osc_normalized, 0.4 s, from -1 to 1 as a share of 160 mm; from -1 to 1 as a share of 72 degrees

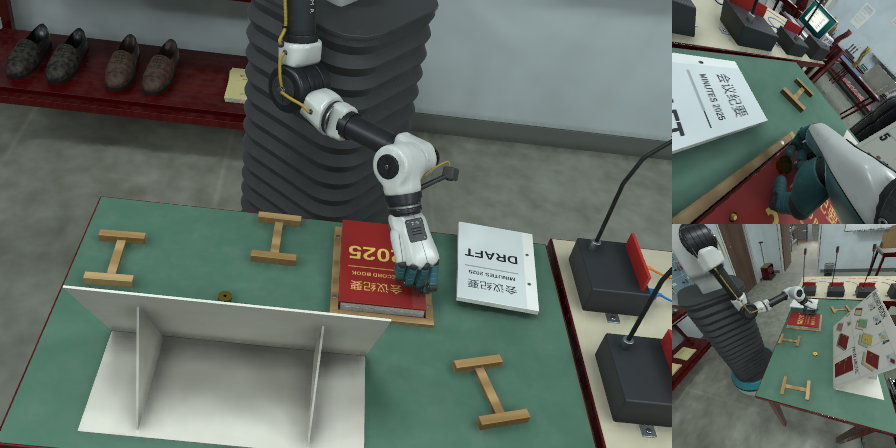R 481 -333 24, -1 0 -100, 91 -42 -1, 16, tips 17 25 106, 17 69 107, 6 44 74, -10 41 66, -21 39 60. Base. Camera 942 -1206 991, -45 60 -66, 74 67 11

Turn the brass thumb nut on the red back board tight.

[0.014, 0.007, 0.007, 0.002, 0.001, 0.533, 0.77, 0.000, 0.016, 0.000, 0.003, 0.006, 0.001, 0.000, 0.000, 0.000, 0.000, 0.000, 0.000, 0.000, 0.000, 0.000, 0.000, 0.000, 0.000]
